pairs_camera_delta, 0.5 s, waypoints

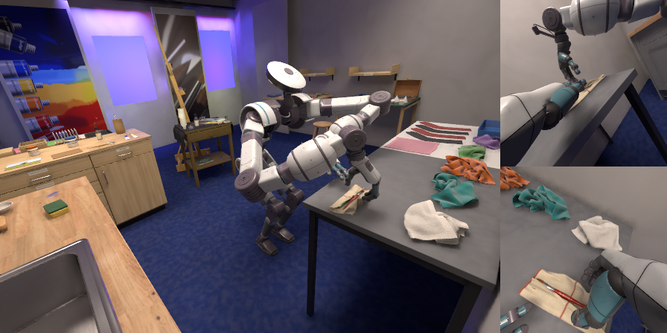R 458 94 973, -7 66 74, 71 56 -43, 66, tips 21 15 153, 30 101 155, 5 101 155. L 446 85 1219, 16 99 -1, -13 3 99, 35, tips 73 -128 92, 37 -177 119, 6 -189 126. Base. Camera 1407, -8 -91 -41

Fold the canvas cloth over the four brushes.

R: position x=+8 y=-2 z=-14 rotation rx=+15.5 ry=-11.3 rz=+12.7 grip=-1 thumb thumb_x=+0 thumb_y=+0 thumb_z=+0 index index_x=+0 index_y=+0 index_z=+0 middle middle_x=+0 middle_y=+0 middle_z=+0 | L: position x=+0 y=+0 z=+0 grip=-1 thumb thumb_x=+0 thumb_y=+0 thumb_z=+0 index index_x=+0 index_y=+0 index_z=+0
